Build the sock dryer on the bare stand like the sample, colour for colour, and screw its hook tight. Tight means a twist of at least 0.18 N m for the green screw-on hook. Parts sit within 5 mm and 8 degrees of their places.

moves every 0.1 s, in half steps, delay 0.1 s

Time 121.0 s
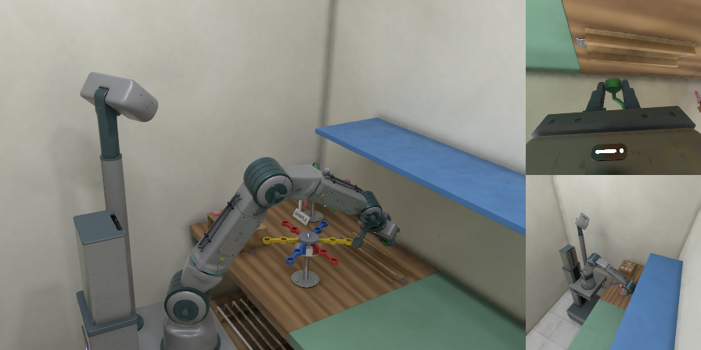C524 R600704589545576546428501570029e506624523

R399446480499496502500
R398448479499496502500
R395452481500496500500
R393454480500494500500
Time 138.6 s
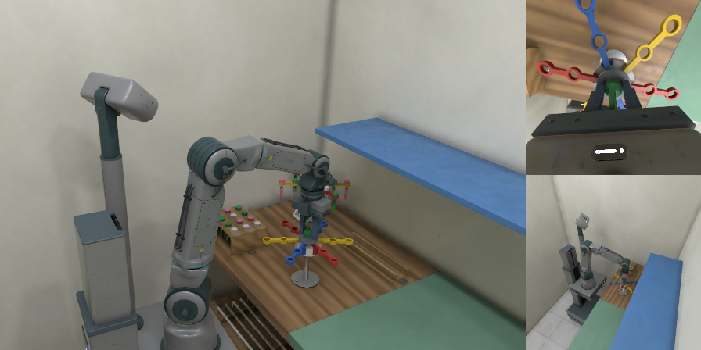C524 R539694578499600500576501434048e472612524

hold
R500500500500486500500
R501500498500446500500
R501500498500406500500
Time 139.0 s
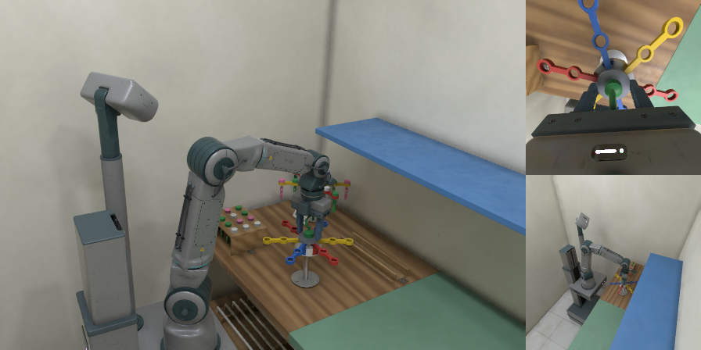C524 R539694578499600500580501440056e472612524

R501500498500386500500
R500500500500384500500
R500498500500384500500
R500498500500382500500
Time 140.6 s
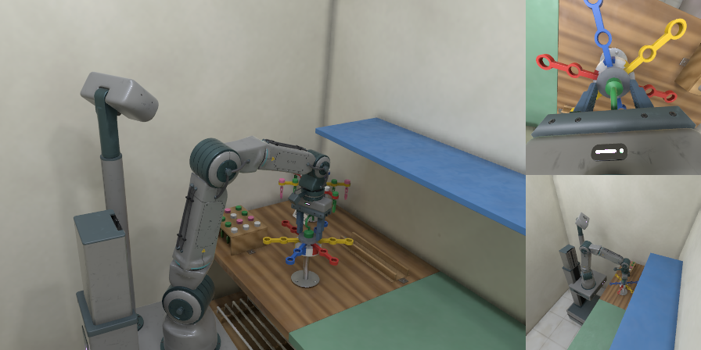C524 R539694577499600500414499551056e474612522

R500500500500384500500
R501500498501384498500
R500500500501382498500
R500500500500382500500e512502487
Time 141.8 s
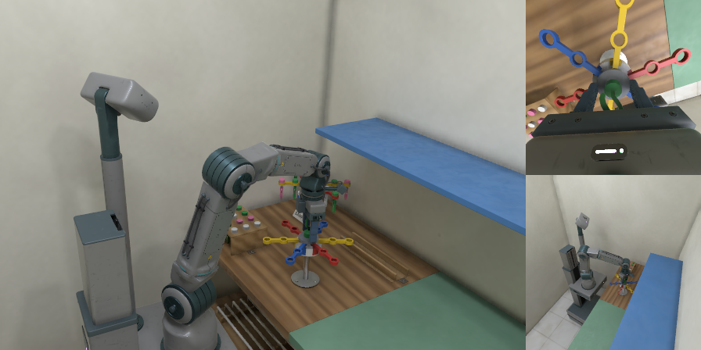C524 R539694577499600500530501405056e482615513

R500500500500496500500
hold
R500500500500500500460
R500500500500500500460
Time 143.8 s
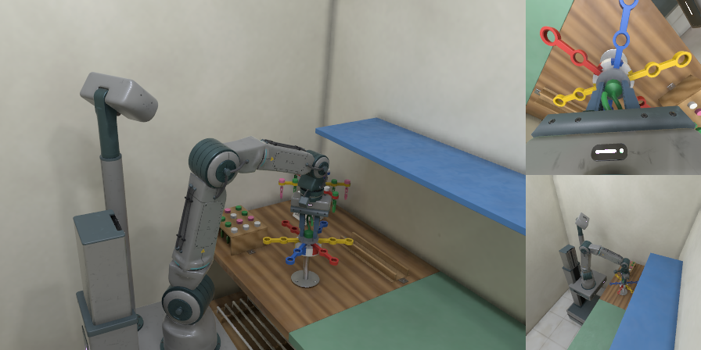C524 R538694577499600500406500535029e474612522

R503500503502618501500
R505500504502618501500
R505500504502618501500
R506500502502618501500
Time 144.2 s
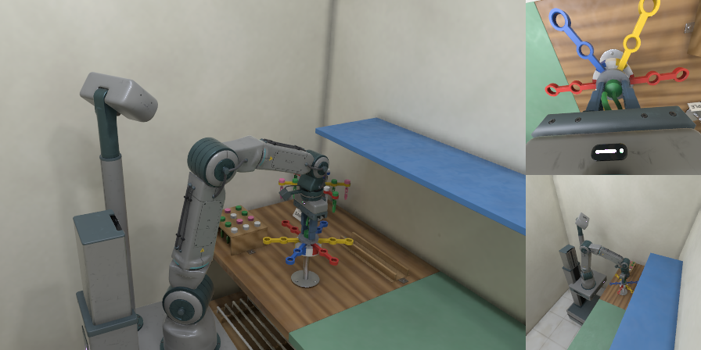C524 R538694577499600500461500592029e473612523

R506500502502618501500
R506500502502618501500
R506500500500618500500
R506500500500618500500
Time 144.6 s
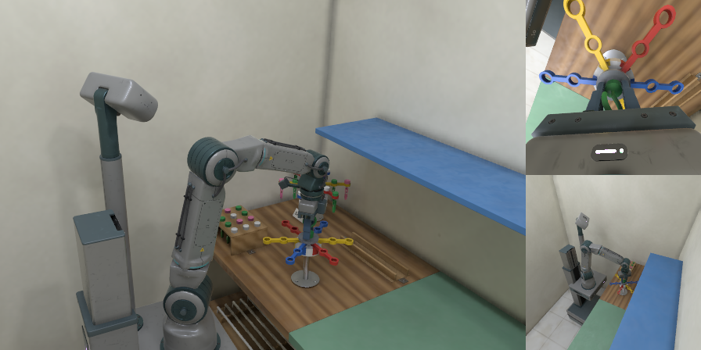C524 R538694578498600500542501591029e473612524

R507500498500618500500
R505500497500618500500
R505500497500618500500
R505500497500616500500e501500496
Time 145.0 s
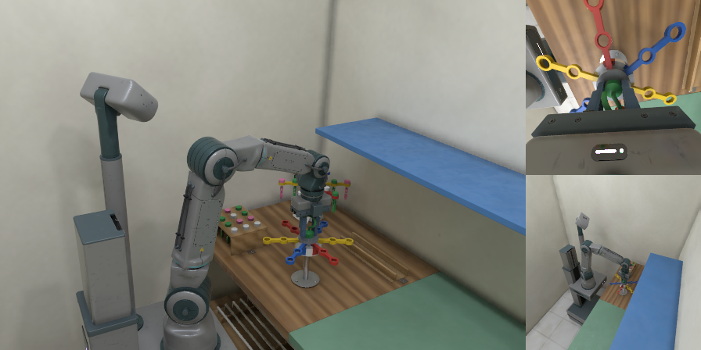C524 R538694578499600501595501531029e472612525

R503500497500616500500
R503500497500618500500
R501500496500608500500
R501500496500568500500
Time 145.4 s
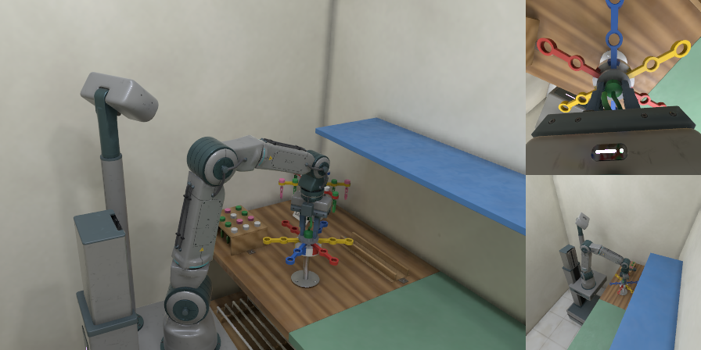C524 R539694578499600501588501452029e472612524

hold
hold
R500500500500500500500
hold
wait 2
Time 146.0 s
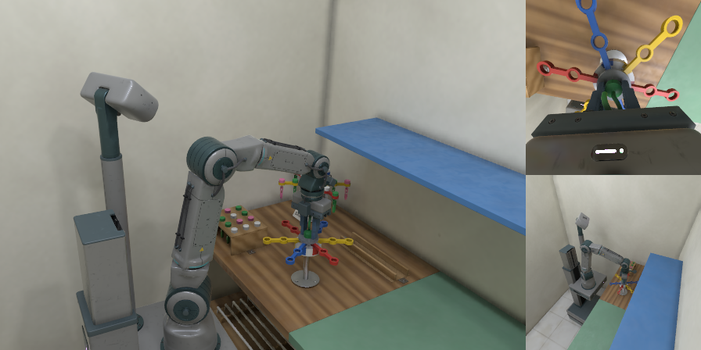C524 R539694578500600501576501435029e472612525

hold
R501500498500500500527
hold
hold
hold
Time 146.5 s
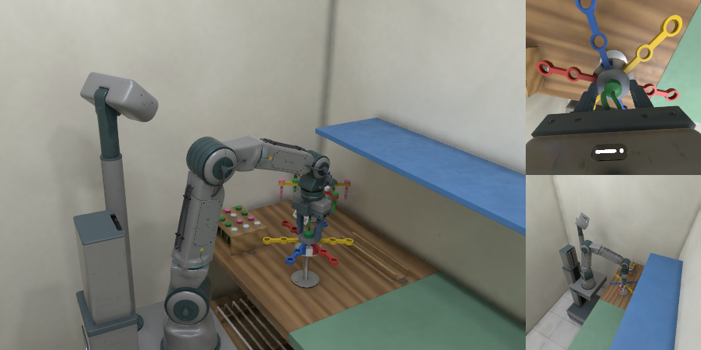C524 R539694578500600501576501435056e472612525

R500500500500480500500
R500500500500440500500
R501500498500406500500
R501500498500394500500
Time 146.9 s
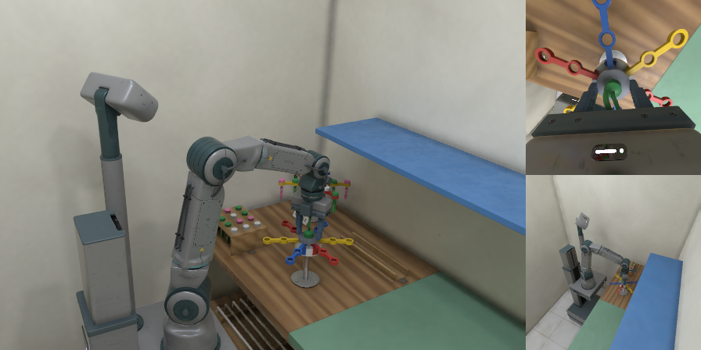C524 R539694578499600501590501457056e472612525

R500500500498392499500
R500500500498392499500
R500500500500390500500
R500500500500392500500
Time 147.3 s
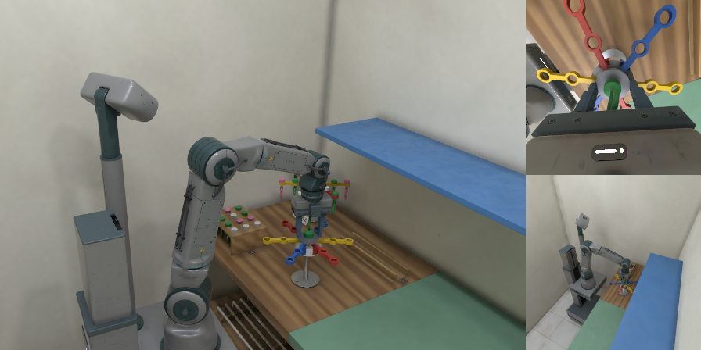C524 R539694577499600500595501531056e473612525

R500500500500392500500
R500500500500392500500
R500498500500390500500
R500500500500390500500
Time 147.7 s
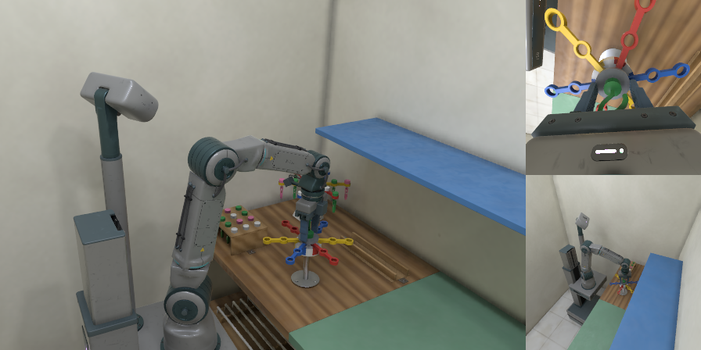C524 R539694577499600500547500588056e473612524

R500500500500392500500
R501500498500392500500e504500493
R498500499500392500500
R501500498500392500500
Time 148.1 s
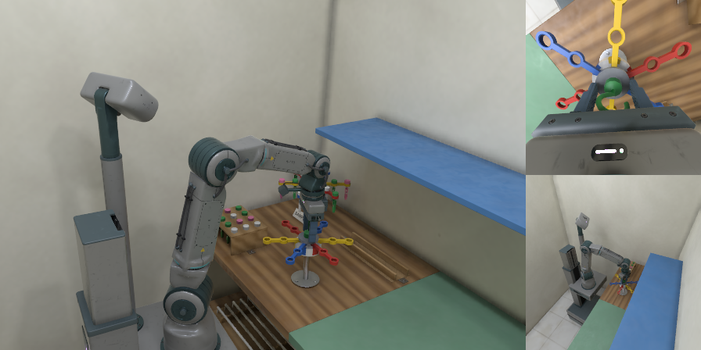C524 R539694578499600500482500598056e473612524

R500500500500392500500
R500500500501392498500
R500500500501390498500
R500500500500390500500
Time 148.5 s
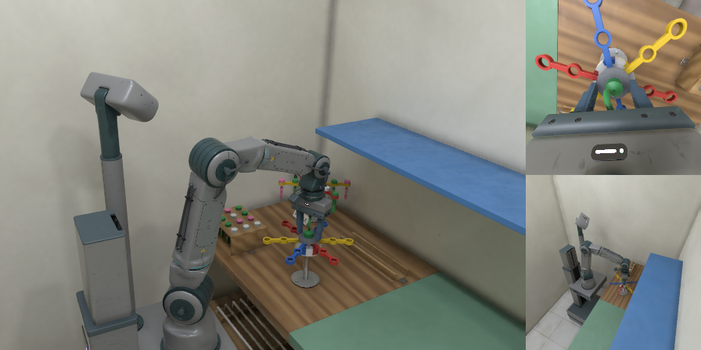C524 R539694577499600500414499552056e474612523

R500500500500392500500e509502492
R500500500500392500500
R501500498501410498500
R500500500500450500500
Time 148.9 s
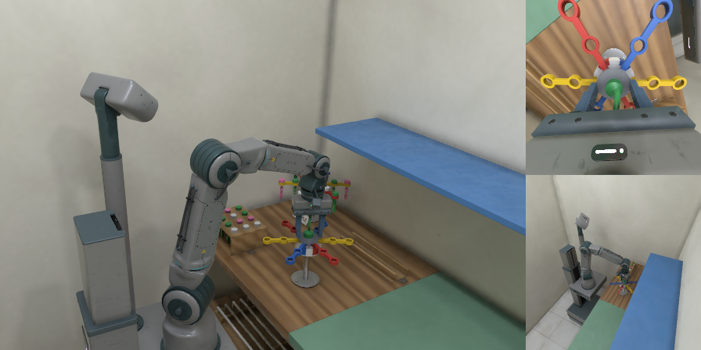C524 R539694577499600500401499487056e475613522

hold
hold
R500500500500500500460
R500500500501500498460
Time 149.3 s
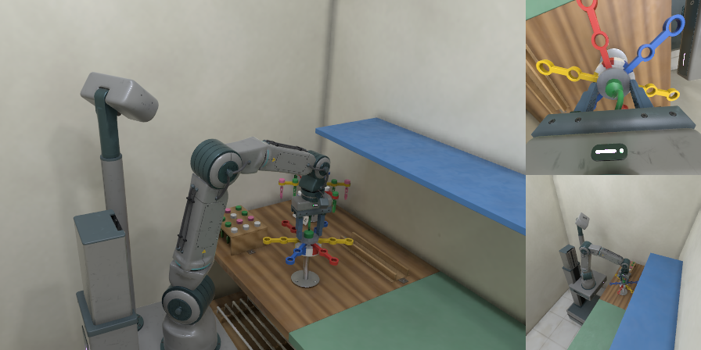C524 R539694577499600500406499466056e475613522

R500500500500500500460
R502500501500502500490
R502500501500506500490
R502500501500538500490
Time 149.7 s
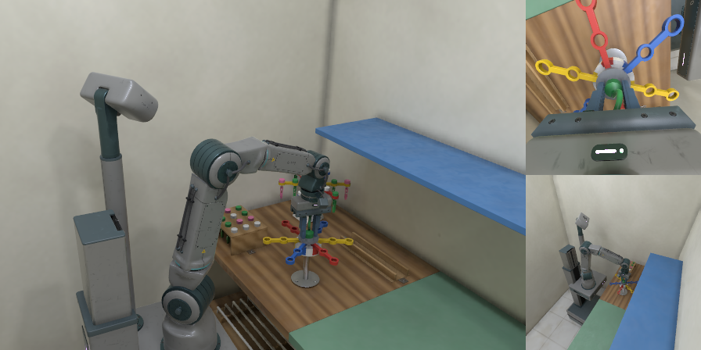C524 R538694577499600500406499466029e475613522

R502500501500578500500
R502500501500604500500
R502500501500610500500
R502500501500610500500
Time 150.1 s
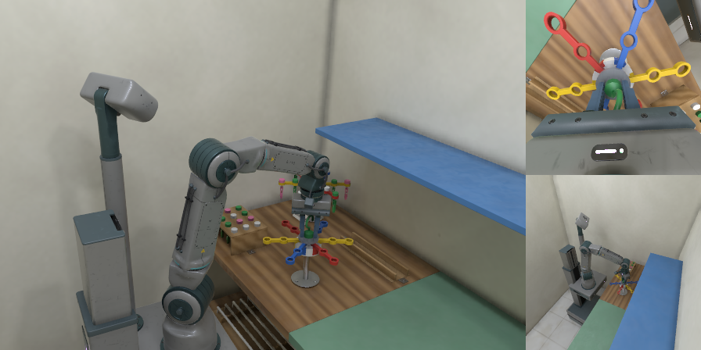C524 R538694577499600500402499519029e474613522

R502500501500610500500
R502500501500610500500
R502500501500610500500
R502500501500610500500
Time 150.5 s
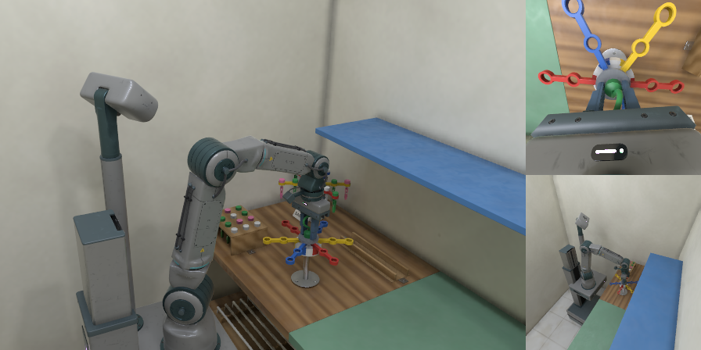C524 R538694577499600500442499581029e473612523

R502500501499610502500
R502500501499612502500
R504500501500612500500
R504500499500610500500
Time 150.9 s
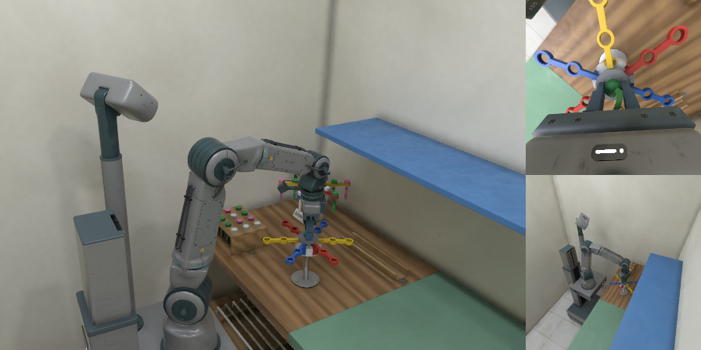C524 R538694577499600500514500599029e473612524

R504500499500610500500
R502500499500610500500
R502500499500610500500
R502500499500610500500
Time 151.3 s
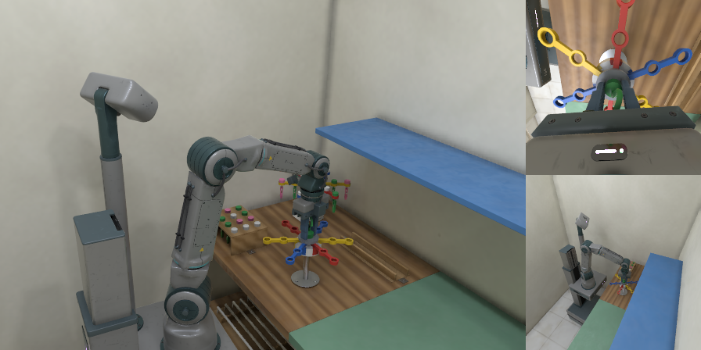C524 R538694577499600500578501562029e472612525

R502500499500612500500
R502500499500612500500
R502500499500610500500
R502500499500610500500
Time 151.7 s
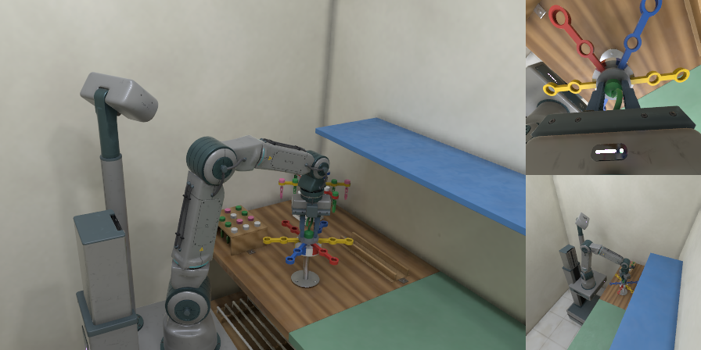C524 R538694577499600500599501490029e472612525

R502500499500604500500
R502500499500572500500
hold
hold
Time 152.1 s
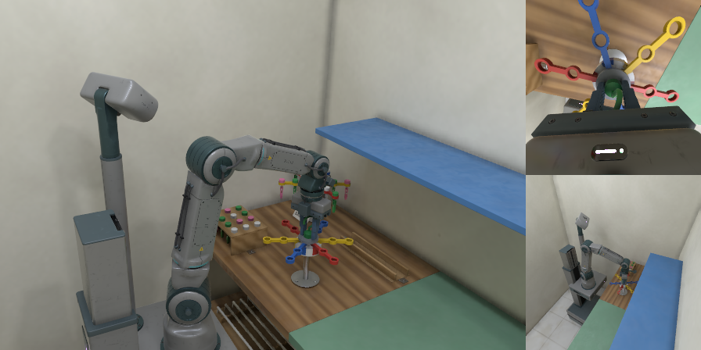C524 R538694577499600500577501436029e472612525

hold
R502500499502500501527
hold
hold
hold
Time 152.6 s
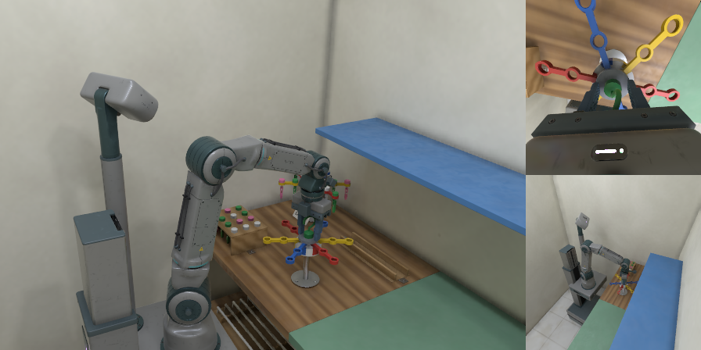C524 R539694577499600501576501435056e472612525

R500500500500480500500
R500500500500436500500
R500500500498400499500e506500493
R500500500498384499500
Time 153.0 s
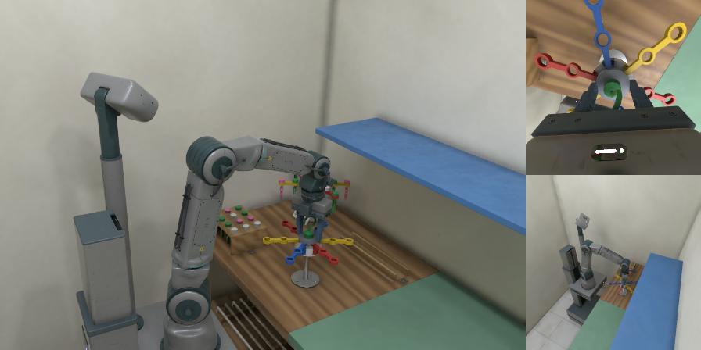C524 R539694577499600501587501450056e472612525

R500500500500384500500
R498500501500382500500
R500500500500382500500
R500500500500382500500
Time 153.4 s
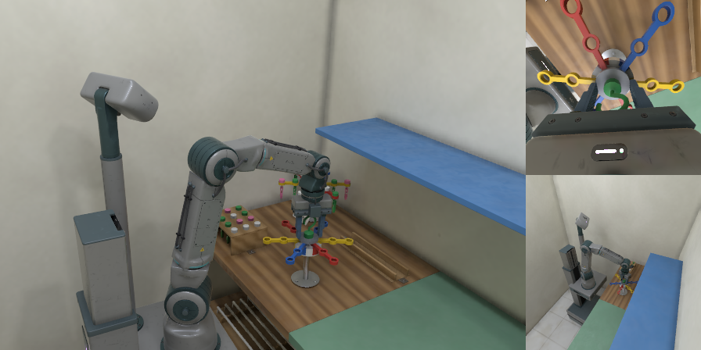C524 R539694577499600500596501529056e473612524

R500500500500384500500
R500500500500382500500
R500500500500382500500
R500500500500382500500
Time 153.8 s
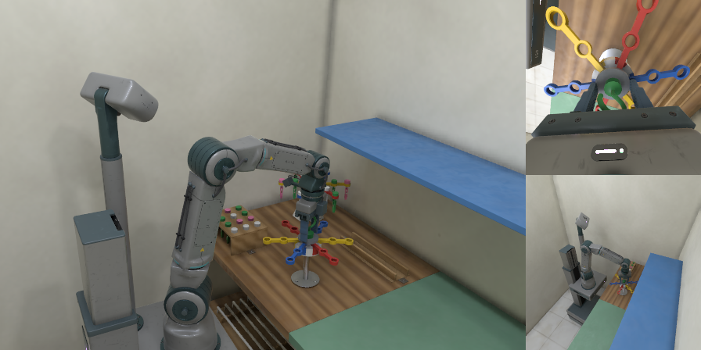C524 R539694577499600500544500590056e473612524

R500500500500384500500e504500493
R500500500500384500500
R501500498500382500500
R500500500500382500500
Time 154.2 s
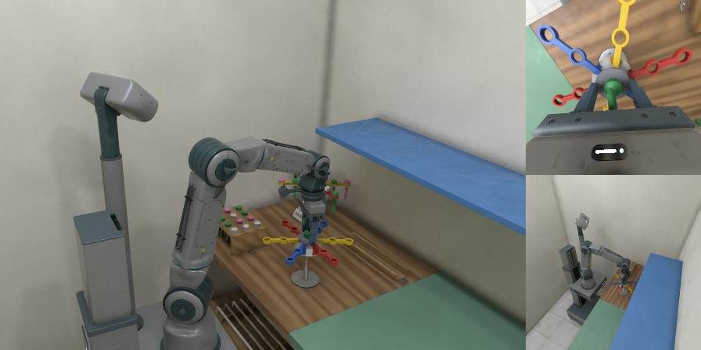C524 R539694578499600500474500597056e474612523

R500500500501382498500
R500500500500382500500
R500500500500382500500
R502500501500384500500e507502490
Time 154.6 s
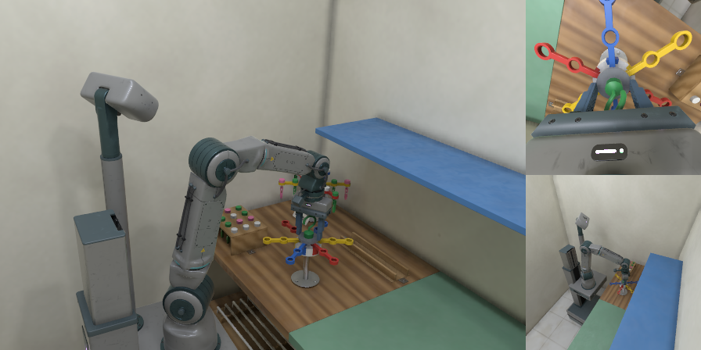C524 R539694577499600500407499537056e474612523

R500500500501384498500
R499500498501382498500
R500500500500382500500
R500500500500382500500
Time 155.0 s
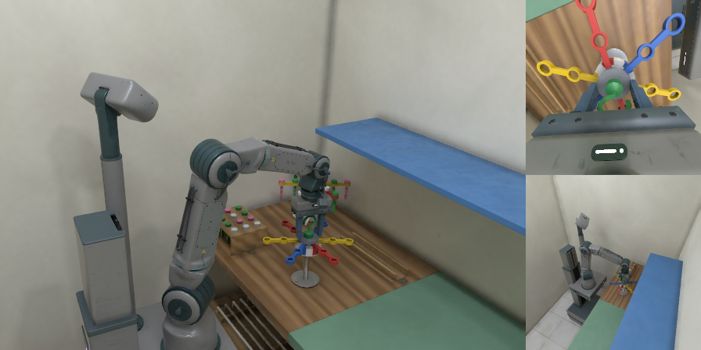C524 R539694577500600501410500457056e474613522

R502500501500384500500e512502489
R500500500501384498500
R500502500501382498500
R498502499500382500500e513502483
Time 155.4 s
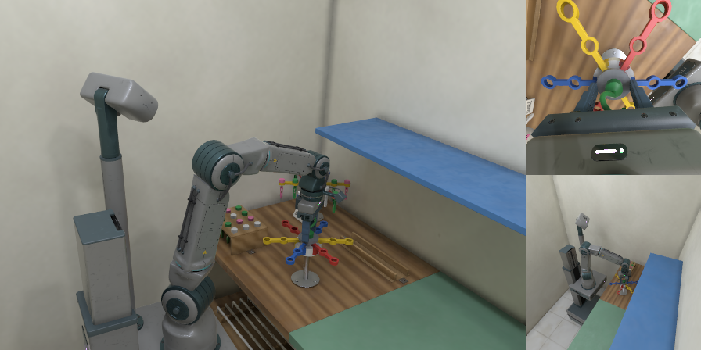C524 R539694577499600501469500405056e476613520

R500500500500404500500
R502500499500446500500
hold
hold
